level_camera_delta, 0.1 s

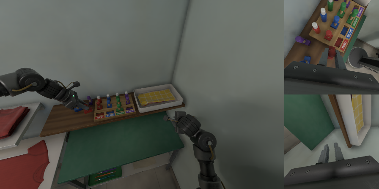R 206 560 399, 4 74 67, 4 -67 74, 18. L -346 494 452, 40 88 27, 51 4 -86, 22. Base. Head 0 41. Camera 1644, 0 66 75, 100 0 0

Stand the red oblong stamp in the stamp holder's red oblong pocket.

R500500500 L518500502500513500494 B500500500
